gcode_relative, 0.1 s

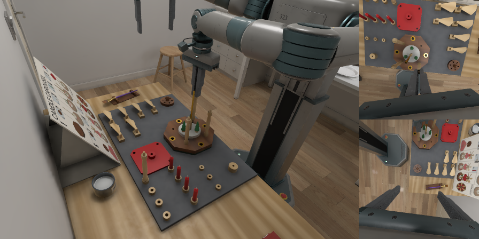R 525 -360 344, 0 0 -100, 100 -6 0, 128. L 496 -77 181, 0 0 -100, 27 -96 0, 6. Base. Camera 952 495 622, -44 -65 -62, -85 52 6

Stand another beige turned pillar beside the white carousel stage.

T2 G91 G1 X0.0 Y0.0 Z-2.0 A0.0 B0.0 C0.0 S0.4
